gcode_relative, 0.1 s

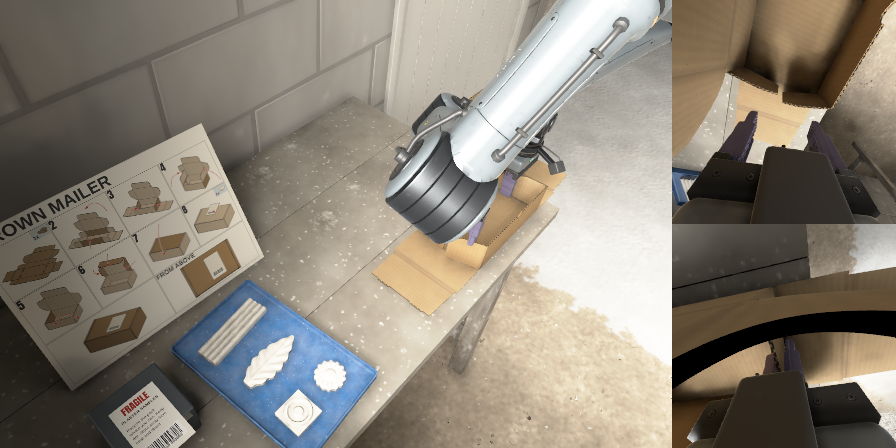R 208 -78 795, 0 0 -100, -1 -100 0, 7. L 192 203 892, -1 -1 -100, -99 -16 1, 73. Base. Camera -89 857 1630, 45 -50 -74, -72 -69 3

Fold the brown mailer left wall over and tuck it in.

T1 G91 G1 X0.0 Y0.0 Z0.0 A0.0 B0.0 C0.0 S0.2
T2 G91 G1 X0.0 Y22.4 Z0.2 A-0.4 B0.5 C8.3 S61.9
